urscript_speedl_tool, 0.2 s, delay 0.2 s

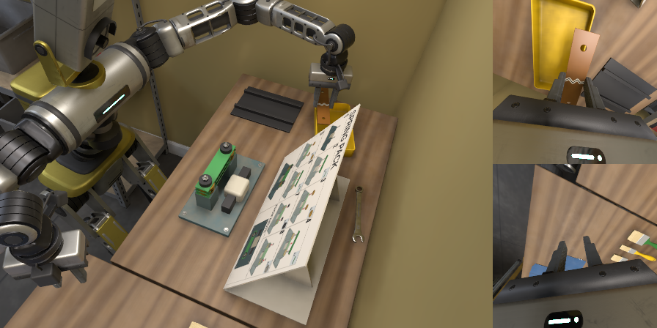R -304 656 263, 0 100 0, 98 0 22, 32. L 243 723 823, 0 100 0, -100 0 10, 35. Base. Camera 823, 2 78 63, 100 -2 0

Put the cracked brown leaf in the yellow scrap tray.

speedl(in_tool([0.000, 0.000, 0.000, 0.00, 0.00, 0.00]), a=5) # right
rq_move(180) # right
speedl(in_tool([0.047, -0.082, 0.050, 0.00, 0.00, 0.00]), a=5) # left
rq_move(197) # left
set_base([0.000, 0.000, 0.00])
